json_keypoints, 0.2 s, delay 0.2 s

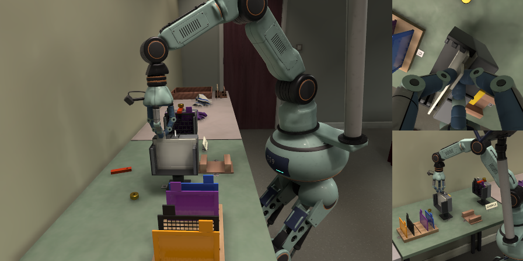R 528 35 973, 1 7 -100, -44 -89 -7, 3, tips 0 -10 146, 7 6 145, -7 6 145. Base. Camera 693 779 1222, -34 -89 -31, -93 37 -4
{"arm": {"points": [526.4, 26.8, 1092.3, 532.6, 45.4, 973.4, 522.6, 25.2, 971.8], "thumb": [0.0, -9.5, 146.5], "index": [7.3, 5.9, 144.7], "middle": [-6.9, 5.9, 145.4]}, "base": [0.0, 0.0, 0.000]}

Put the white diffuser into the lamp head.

{"arm": {"points": [526.9, 26.6, 1103.7, 536.7, 52.7, 985.3, 519.3, 17.5, 982.7], "thumb": [0.0, -20.3, 146.7], "index": [17.4, 11.0, 145.8], "middle": [-16.0, 10.1, 146.6]}, "base": [0.0, -0.1, 0.000]}
